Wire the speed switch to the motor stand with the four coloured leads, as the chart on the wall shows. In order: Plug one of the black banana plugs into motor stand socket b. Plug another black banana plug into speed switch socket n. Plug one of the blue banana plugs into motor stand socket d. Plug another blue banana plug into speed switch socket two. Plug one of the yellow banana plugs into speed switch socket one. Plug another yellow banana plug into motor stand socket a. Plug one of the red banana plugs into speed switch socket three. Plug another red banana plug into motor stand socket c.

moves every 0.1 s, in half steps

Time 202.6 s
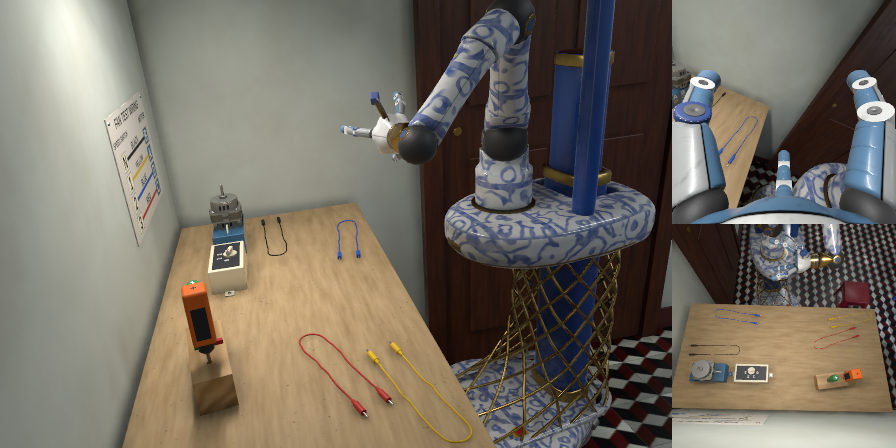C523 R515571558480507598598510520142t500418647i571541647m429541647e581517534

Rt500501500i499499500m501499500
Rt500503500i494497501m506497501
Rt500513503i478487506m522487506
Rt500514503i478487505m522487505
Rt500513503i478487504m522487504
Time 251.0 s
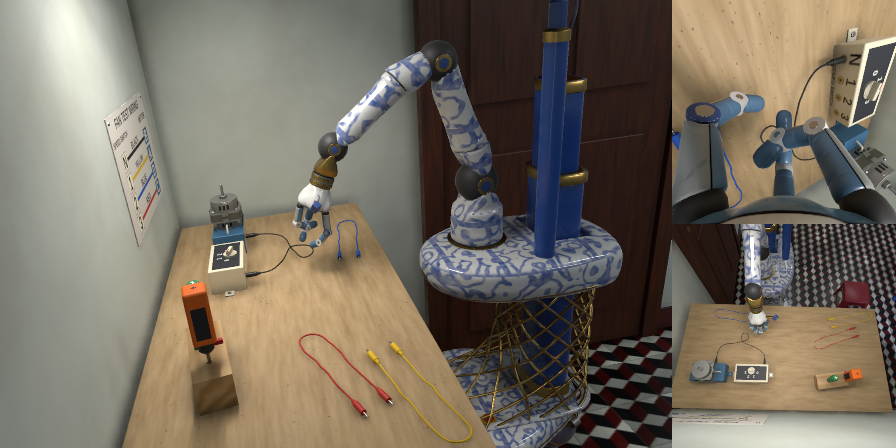C523 R461641569460591489421472555020t500467641i482490595m501500640e554540587

R522500514468560486500
R522498514469560484500
R521500516471558482500
R521502516470558480500
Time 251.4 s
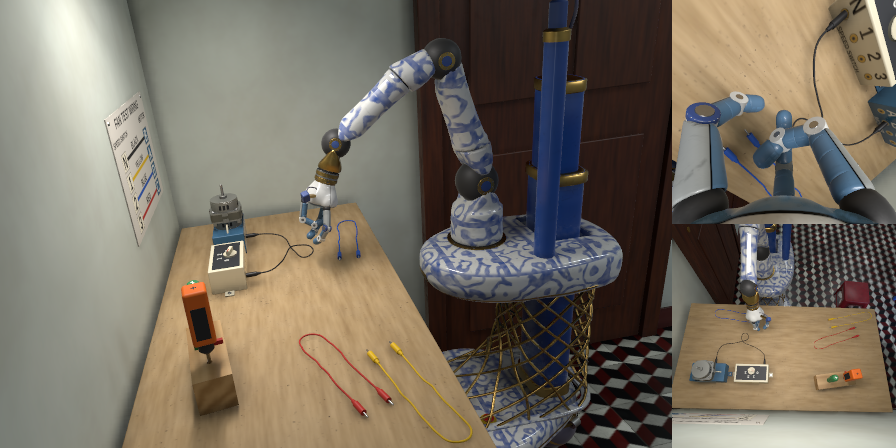C523 R466641572465592485452496587020t500467641i482490595m501500640e556539588

R521500516470560480500
R521500516471560478500
R521500516473558476500
R519502515473558476500
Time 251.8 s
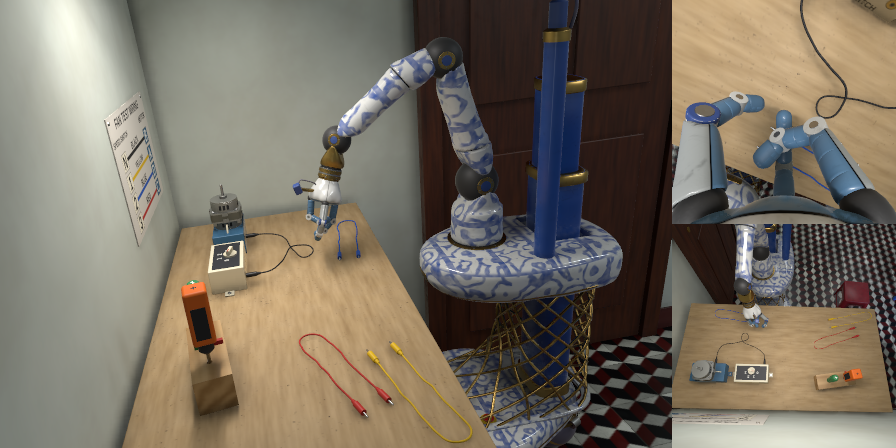C523 R471641575471593479494520598020t500467641i482490595m501500640e557539589

R519502515474558475500
R521502516475558473500
R521504516475558471500
R521504516476558469500
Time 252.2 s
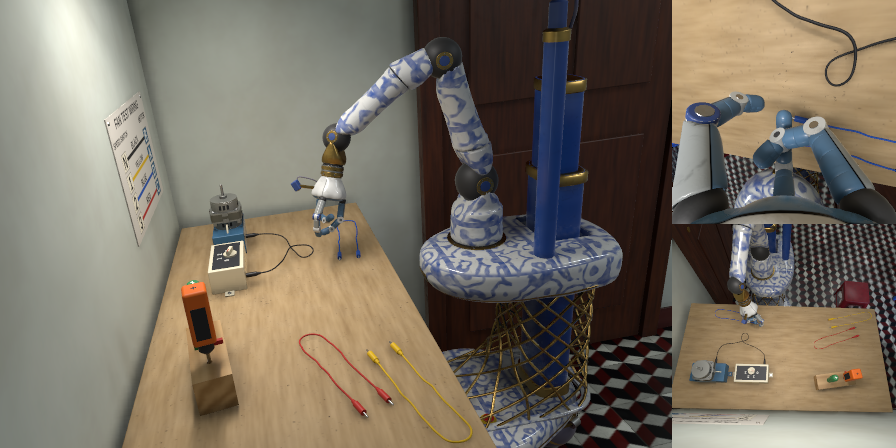C523 R475642578479594472540534585020t500467641i482490595m501500640e557539590

R519506515478556466500
R518508516478556463500
R519510515478556463500
R519510515479554461500
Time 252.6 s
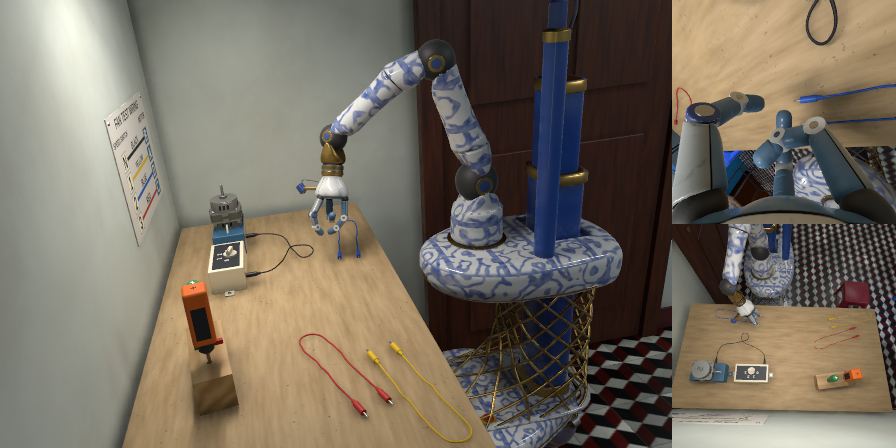C523 R479643581489592464578531554020t500467641i482490595m501500640e553540591

R519514515480554460500
R518516516480552457500
R517522513484546458500
R515526514486540462500
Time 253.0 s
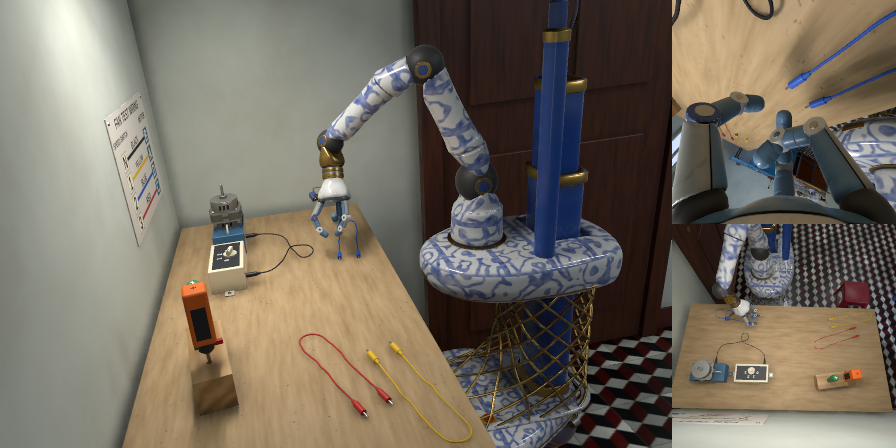C523 R484647583501588453598509518020t500467641i482490595m501500640e545543592

R511532509490530470500
R508536506493520480500
R505526504496510489500
R502510501498504496500
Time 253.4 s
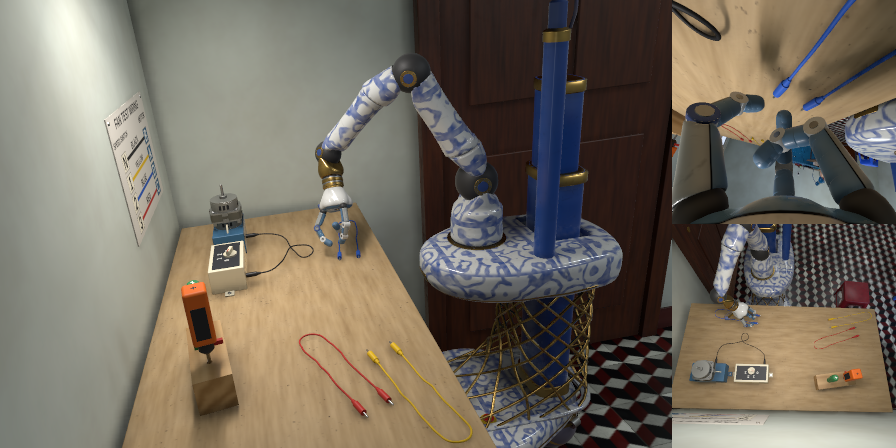C523 R486653585507585448600493501020t500467641i482490595m501500640e538547593

hold
hold
R504516498
R508532496500502500500
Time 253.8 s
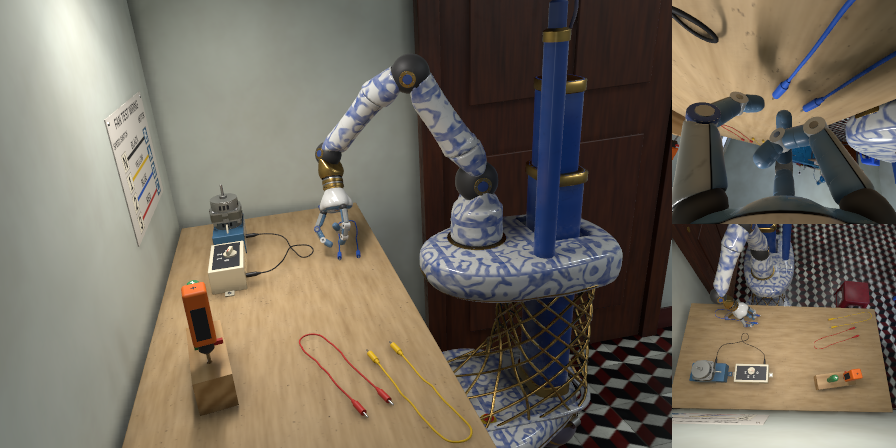C523 R486654584507585448600493501020t500467641i482490595m501500640e537547592

R507538498500504500500
R503534500e485508509
R500524500
R500516500
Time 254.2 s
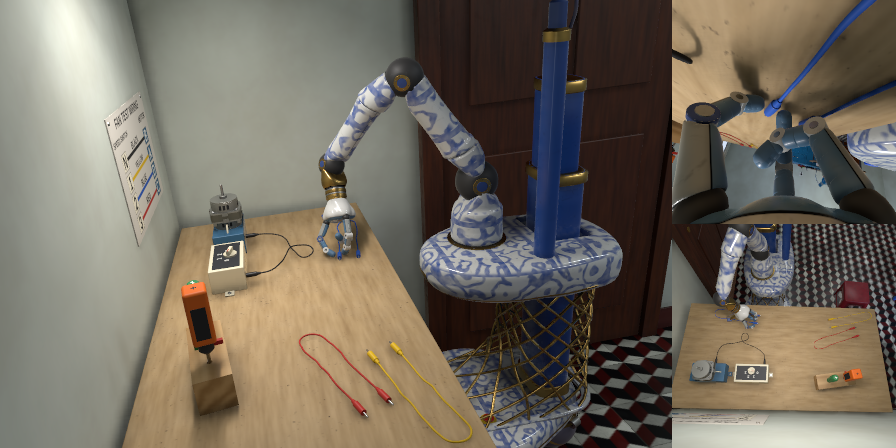C523 R487661584506585447600493499020t500468641i482490595m501500640e534549594

Rt500501498
Rt500502498
hold
hold
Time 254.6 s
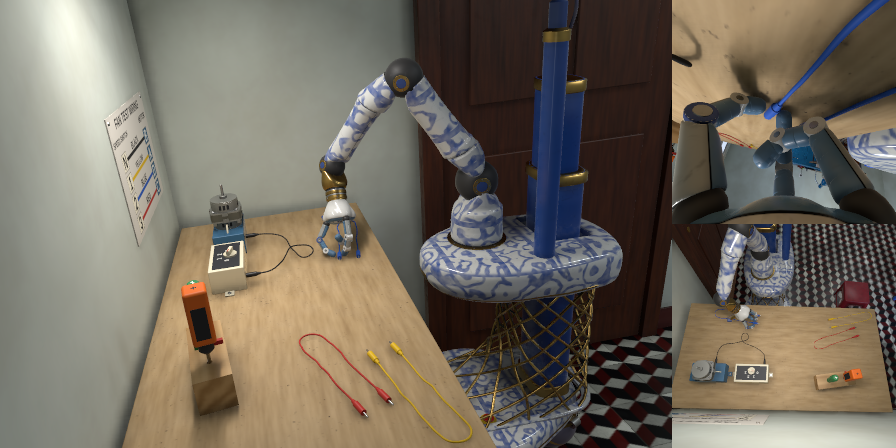C523 R487662584505585448600494500018t500469638i482490595m501500640e534549594

hold
R503502500m500501501
R503498500
hold
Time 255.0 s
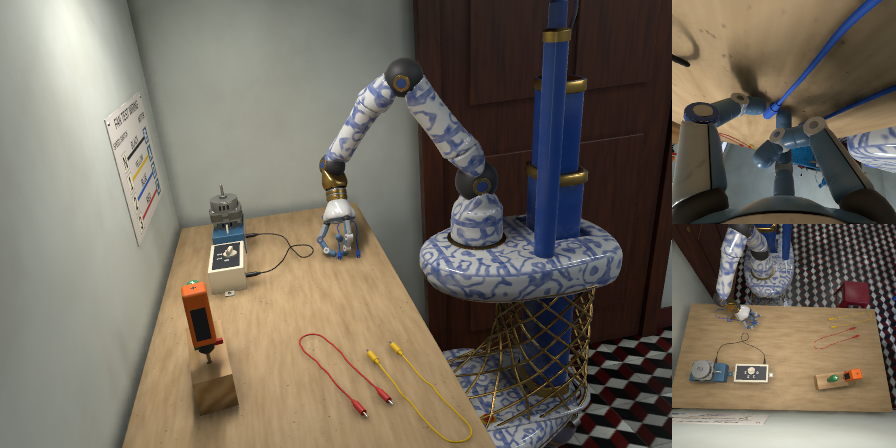C523 R487662584506585448600493499018t500470638i482490595m500500640e534549594

R500498500
hold
hold
Rt500510499m500499499
Rt500512500
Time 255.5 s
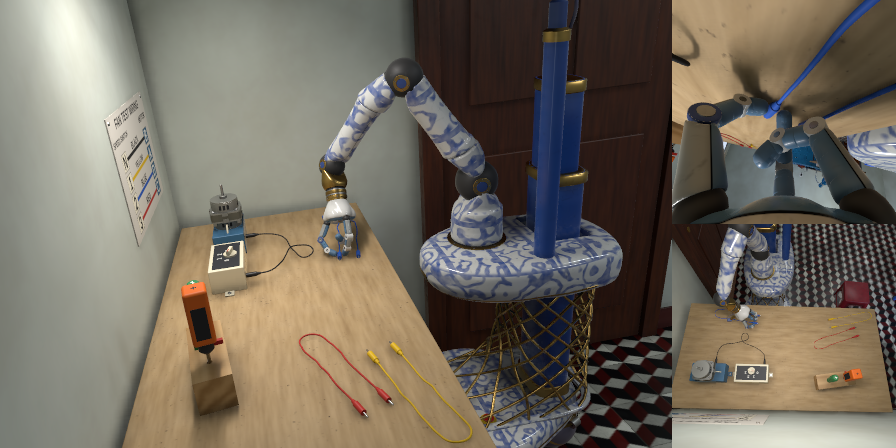C523 R487662584506585448600493499014t500475638i482490595m501500640e534549594

Rt500510501
Rt500509500
Rt500512496m501497499
Rt500513492m501495498
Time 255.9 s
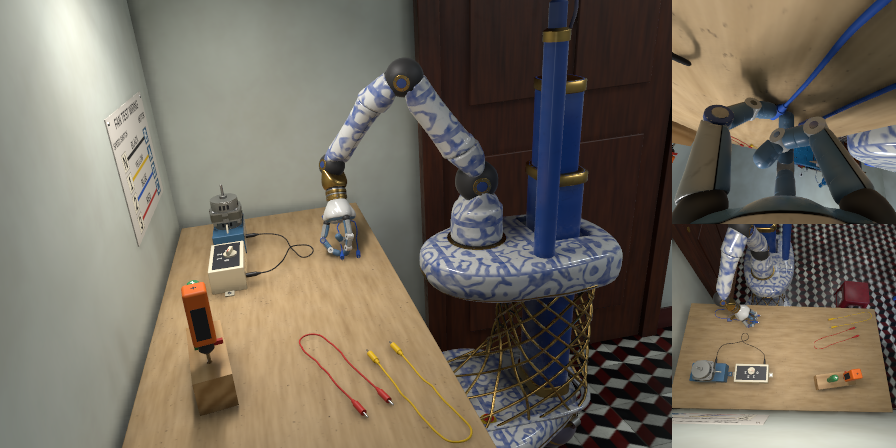C523 R487661584506585448600493499011t500483639i482490595m500504641e534549594

Rt500510493m502491497
Rt500506495m501486496
Rt500503495m501482494
hold
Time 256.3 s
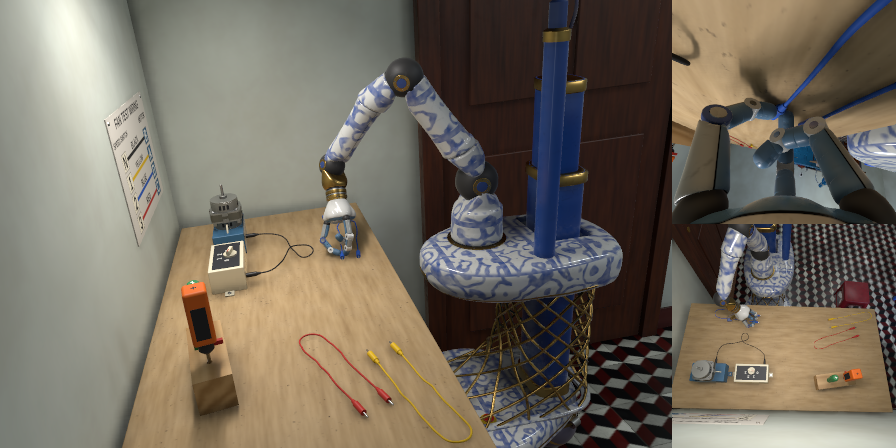C523 R487661584506585448600493499011t500481638i482490595m501501641e534549594

hold
R500484500
R500466500
R500452503
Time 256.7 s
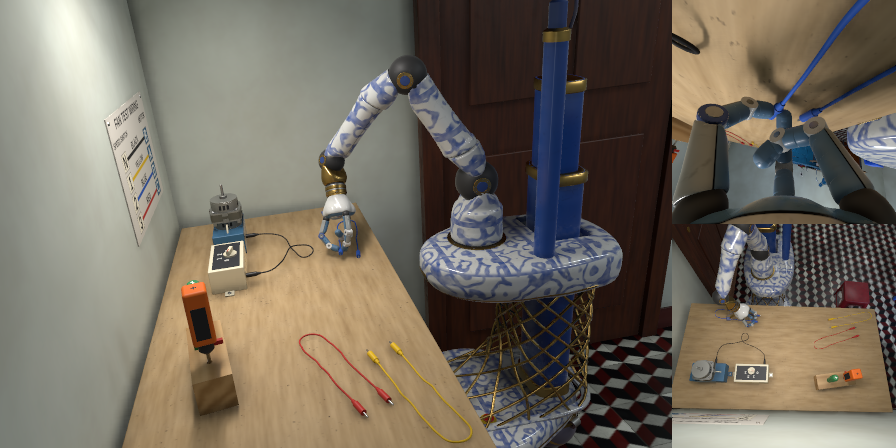C523 R487657584506585448600493499012t500479637i482490595m501500640e536548594

R500448507
R501464506
hold
hold
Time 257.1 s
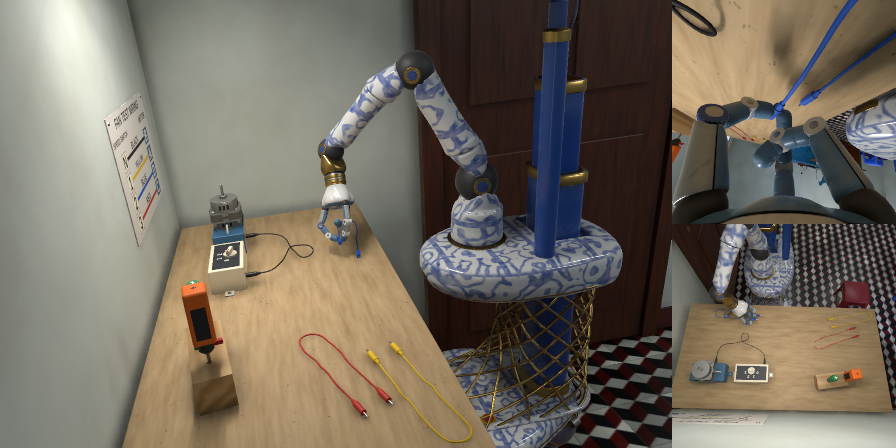C523 R487651585506585448600493499012t500479637i482490595m501499640e541545594

hold
R494470505506488512500
R487440513511474526500
R484438518515460537500
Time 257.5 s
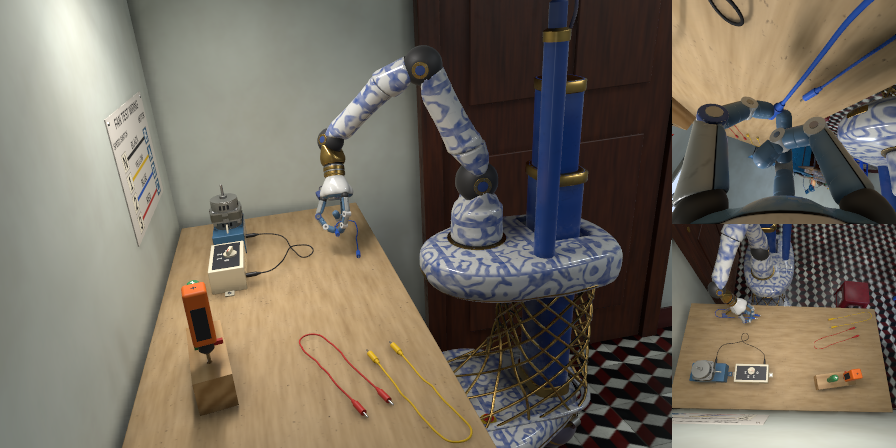C523 R485643587501588452599505511012t500479637i482490595m501499640e546543593

R480454520518452542500
R477466520523446543500
R479472521524444541500
R477478523524444538500
